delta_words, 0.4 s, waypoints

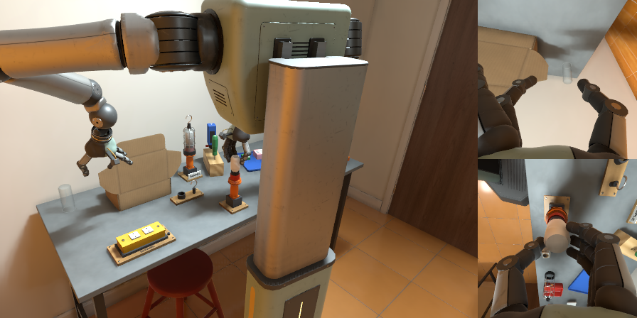R 18 546 1142, -2 100 0, -74 -2 67, 34, tips 0 -27 145, 23 22 147, 0 25 147, -23 21 146. L -450 516 957, -30 91 29, -70 0 -71, 63, tips 0 41 145, 23 -102 129, 0 -40 146, -23 -102 129. Camera 1518, 2 43 90, 100 -5 0

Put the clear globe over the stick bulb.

R right 1 up 15 tipaway 0 open 10t500494500i500509500m500507500r500509500 L left 101 up 24 away 6 ccw 2 open 1t500500500i500501501m500500500r500501501
